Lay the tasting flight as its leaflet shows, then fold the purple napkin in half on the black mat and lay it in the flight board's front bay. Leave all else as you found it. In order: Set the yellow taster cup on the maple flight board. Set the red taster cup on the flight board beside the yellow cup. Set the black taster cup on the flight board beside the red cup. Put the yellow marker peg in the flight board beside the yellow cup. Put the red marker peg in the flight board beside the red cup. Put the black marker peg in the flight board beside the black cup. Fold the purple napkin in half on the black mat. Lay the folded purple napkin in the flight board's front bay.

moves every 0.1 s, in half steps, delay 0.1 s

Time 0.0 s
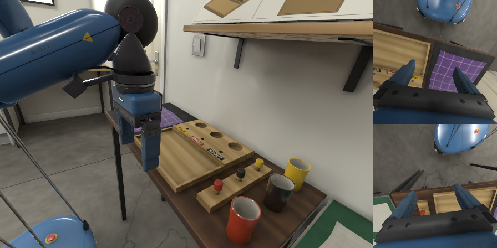C525 R480554325500600500437500578094e406521308 L459551406500600500437500578094e382514397

hold
B502495498
B507483493
B513469487
B517460483
B517459483
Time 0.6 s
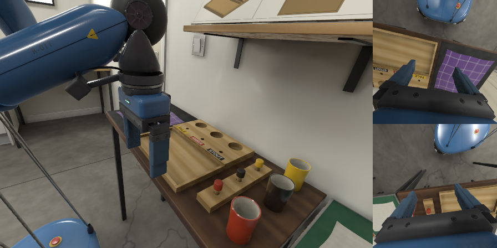C525 R486554318501600500439501579094e412521303 L468550400501600499439501579094e390514394

B514467486
B507482492
hold
hold
hold
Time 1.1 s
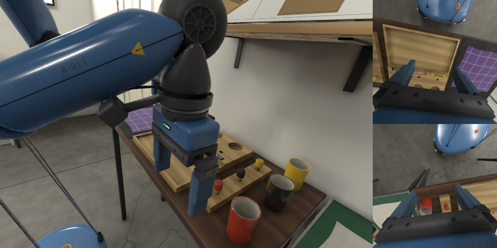C525 R500555306499600501442499581094e424521294 L484551388499600500442499581094e406514385

hold
hold
hold
hold
hold
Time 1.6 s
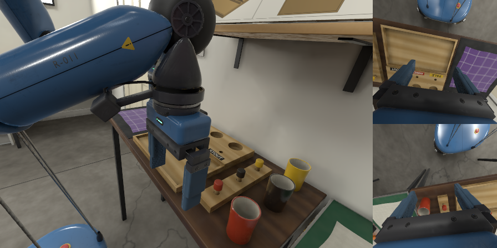C525 R499555307500600500442500581094e423521294 L483551389500600500442500581094e405514385

hold
hold
L500500500
hold
hold
